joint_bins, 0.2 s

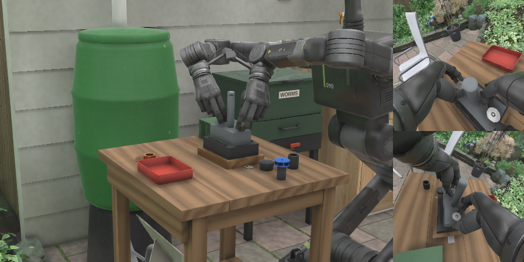R joints 100 34 -85 82 118 -64 -14, 534 -51 120, -30 15 -94, 45 89 0, 21, tips 15 28 124, 24 63 125, 6 64 126, -10 43 56, -22 42 51. L joints 115 14 -102 103 69 -103 156, 530 46 121, 30 -15 -94, -45 -89 0, 21, tips 15 -29 124, 24 -64 125, 6 -65 125, -10 -43 56, -22 -41 51. Torso joints 182. Base. Camera 1424 1340 519, -48 -84 -26, -87 50 1

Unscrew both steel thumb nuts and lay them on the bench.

135 139 118 151 106 152 178 64 128 126 128 128 130 128 128 130 128 128 128 128 128 128 128 130 142 127 143 115 149 100 66 128 130 128 128 126 128 128 126 128 128 128 128 128 128 128 128 128 128 128
